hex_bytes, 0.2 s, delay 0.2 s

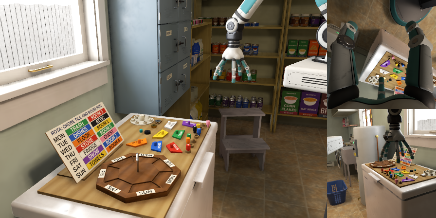R 345 322 1450, 0 100 0, -68 0 -74, 158, tips 0 -90 147, 85 -28 147, 53 73 147, -53 73 147, -85 -28 147. Base. Camera 568, 0 32 95, 100 1 0

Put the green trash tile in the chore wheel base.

7E380380E8008008000008008008008008008008008008008008008008008008009A98E2942
